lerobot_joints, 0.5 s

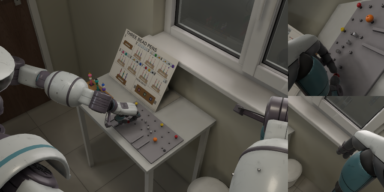R joints 63 103 -20 109 95 -64 16, 594 -583 1175, -1 0 -100, 100 0 -1, 119, tips 21 -14 152, 30 130 154, 6 130 155. L joints 89 41 -87 113 21 -67 51, 703 58 755, 19 20 -96, -87 48 -7, 0, tips 24 -43 133, 27 -72 136, 9 -56 80. Torso joints 417. Base. Camera -16 -640 1823, 57 47 -67, 64 -77 0
{"right_j1.pos": 62.7, "right_j2.pos": 102.8, "right_j3.pos": -20.1, "right_j4.pos": 109.4, "right_j5.pos": 95.4, "right_j6.pos": -64.5, "right_j7.pos": 16.2, "right_grip.pos": 100, "right_thumb_x.pos": 21.3, "right_thumb_y.pos": -13.6, "right_thumb_z.pos": 151.9, "right_index_x.pos": 30.0, "right_index_y.pos": 129.6, "right_index_z.pos": 153.6, "right_middle_x.pos": 5.7, "right_middle_y.pos": 130.3, "right_middle_z.pos": 154.5, "left_j1.pos": 89.3, "left_j2.pos": 40.8, "left_j3.pos": -87.0, "left_j4.pos": 113.2, "left_j5.pos": 20.9, "left_j6.pos": -66.8, "left_j7.pos": 50.8, "left_grip.pos": 0, "left_thumb_x.pos": 24.5, "left_thumb_y.pos": -43.1, "left_thumb_z.pos": 133.3, "left_index_x.pos": 26.9, "left_index_y.pos": -72.4, "left_index_z.pos": 135.9, "left_middle_x.pos": 8.7, "left_middle_y.pos": -55.5, "left_middle_z.pos": 80.0, "t1.pos": 416.6, "forward.pos": 0.0, "left.pos": 0.0, "turn_left.pos": 0.0}

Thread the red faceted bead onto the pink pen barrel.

{"right_j1.pos": 62.7, "right_j2.pos": 102.8, "right_j3.pos": -20.1, "right_j4.pos": 109.4, "right_j5.pos": 95.3, "right_j6.pos": -64.4, "right_j7.pos": 16.2, "right_grip.pos": 100, "right_thumb_x.pos": 21.2, "right_thumb_y.pos": -13.5, "right_thumb_z.pos": 151.9, "right_index_x.pos": 30.0, "right_index_y.pos": 129.5, "right_index_z.pos": 153.6, "right_middle_x.pos": 5.7, "right_middle_y.pos": 130.2, "right_middle_z.pos": 154.5, "left_j1.pos": 88.4, "left_j2.pos": 45.3, "left_j3.pos": -83.4, "left_j4.pos": 109.8, "left_j5.pos": 41.5, "left_j6.pos": -51.2, "left_j7.pos": 48.1, "left_grip.pos": 0, "left_thumb_x.pos": 25.1, "left_thumb_y.pos": -47.5, "left_thumb_z.pos": 131.4, "left_index_x.pos": 27.7, "left_index_y.pos": -67.9, "left_index_z.pos": 133.8, "left_middle_x.pos": 8.7, "left_middle_y.pos": -55.6, "left_middle_z.pos": 79.9, "t1.pos": 417.2, "forward.pos": 0.0, "left.pos": 0.0, "turn_left.pos": 0.0}
